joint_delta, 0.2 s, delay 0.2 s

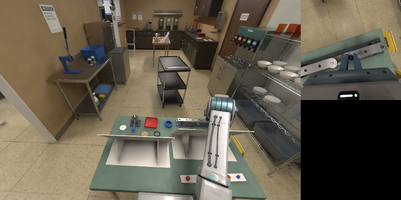R joints 19 61 -14 68 29 34 -32, 718 -297 77, 34 -7 -94, -22 -98 -1, 15. Torso joints 609. Base. Camera 10 155 795, 79 4 -61, 5 -100 0

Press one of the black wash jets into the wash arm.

R503515505495502488497485
